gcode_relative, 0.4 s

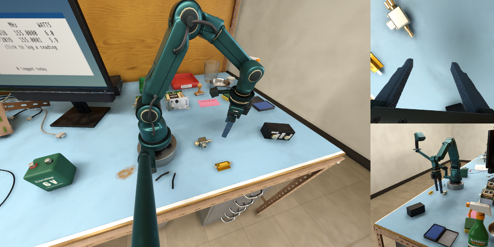R 280 -12 74, 3 16 -99, 60 79 14, 70. Camera 22 -319 414, 20 72 -66, 96 -27 0

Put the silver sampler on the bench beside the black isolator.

G91 G1 X-52.7 Y-9.0 Z-6.5 A6.9 B21.0 C27.8 S70.0
